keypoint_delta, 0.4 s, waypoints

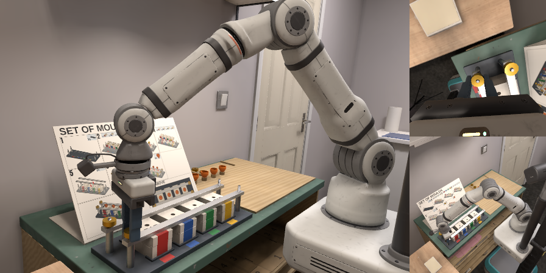R -131 313 574, 0 100 0, -58 0 82, 27. Base. Camera 1286, 1 18 98, 100 -6 0

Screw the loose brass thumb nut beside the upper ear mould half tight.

R500500501460500497540501499 B500500500
